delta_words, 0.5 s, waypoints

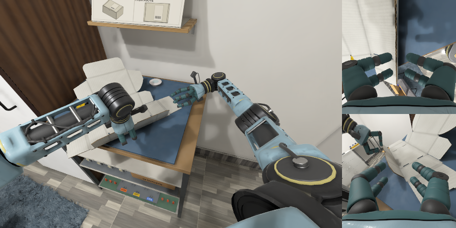R 26 410 530, -91 24 -34, -24 37 90, 52, tips 18 -34 131, 19 34 131, -19 33 131, -19 -34 131. L -182 421 359, -22 91 35, 50 41 -76, 23, tips 19 19 109, 19 -20 109, -19 -20 109, -19 19 109. Base. Head -33 43. Camera 506, 0 69 73, 100 0 0

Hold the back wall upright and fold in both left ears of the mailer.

R right 0 open 1t500500500i500500500m500500500r500500500 L left 11 down 44 away 17 tipnear 1 close 18t500490500i500509500m500509500r500491500 B500500500
